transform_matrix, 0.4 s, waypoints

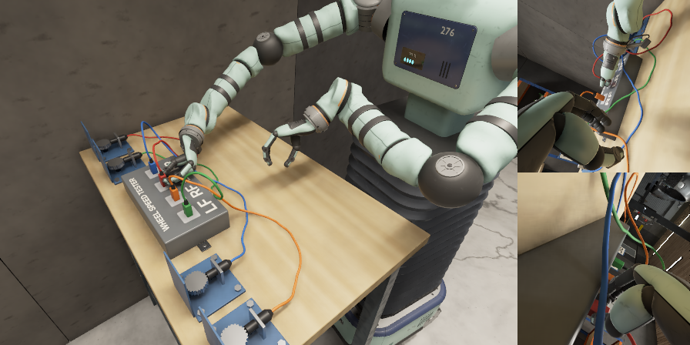R 704 -154 72, 93 20 -30, -20 98 4, 12, tips 9 29 103, 17 53 106, 5 53 106. L 455 -44 102, 37 12 -92, -88 35 -31, 30, tips 12 -18 104, 18 -61 105, 3 -61 106. Base. Camera 765 491 546, -34 -71 -61, -89 45 -3
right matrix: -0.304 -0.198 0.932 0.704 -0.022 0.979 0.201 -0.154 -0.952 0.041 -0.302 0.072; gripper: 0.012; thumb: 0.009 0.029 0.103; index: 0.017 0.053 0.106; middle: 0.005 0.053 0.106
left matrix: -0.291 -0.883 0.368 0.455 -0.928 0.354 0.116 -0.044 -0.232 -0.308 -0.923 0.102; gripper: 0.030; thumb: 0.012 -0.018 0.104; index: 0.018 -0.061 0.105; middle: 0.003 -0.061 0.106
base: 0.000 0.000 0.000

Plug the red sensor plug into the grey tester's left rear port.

right matrix: -0.307 -0.193 0.932 0.704 -0.029 0.981 0.194 -0.155 -0.951 0.033 -0.307 0.074; gripper: 0.018; thumb: 0.008 0.026 0.103; index: 0.017 0.057 0.106; middle: 0.006 0.057 0.106
left matrix: -0.292 -0.884 0.366 0.456 -0.928 0.355 0.117 -0.046 -0.233 -0.305 -0.923 0.102; gripper: 0.031
